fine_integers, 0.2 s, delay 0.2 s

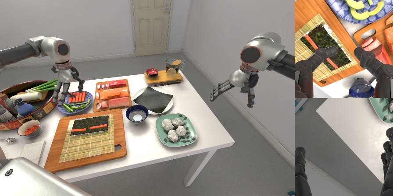R 654 -148 225, 0 0 -100, 0 100 0, 126, tips 0 -75 145, 23 74 147, 0 74 147, -23 74 147. L 473 573 173, -4 0 -100, 100 -8 -4, 26, tips 0 26 144, 23 -101 130, 0 -18 145, -23 -103 129. Camera 127 31 621, 68 28 -68, 38 -93 0
65402,-14753,22450,5,31413,3,12610,0,-7531,14509,2303,7363,14674,0,7363,14674,-2303,7363,14674,47334,57347,17315,-22843,-21181,461,2593,0,2611,14430,2303,-10095,12997,0,-1752,14532,-2303,-10278,12906

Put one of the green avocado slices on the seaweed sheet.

65398,-14733,22458,-6,31416,2,12610,0,-7528,14510,2303,7361,14675,0,7361,14675,-2303,7360,14675,48307,60277,14226,-19452,-24388,600,2805,0,2448,14544,2303,-10253,12946,0,-2187,14669,-2303,-10212,12939
